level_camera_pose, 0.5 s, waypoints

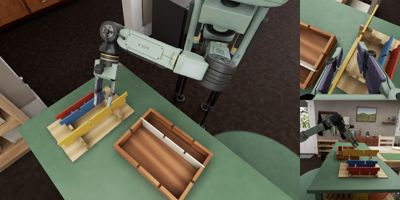R -168 579 376, -19 75 -63, -96 0 29, 32. Camera 1620, 1 84 55, 100 -1 0
R458645344481575437404500529032

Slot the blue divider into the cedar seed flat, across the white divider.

R437643353456573447423499563032
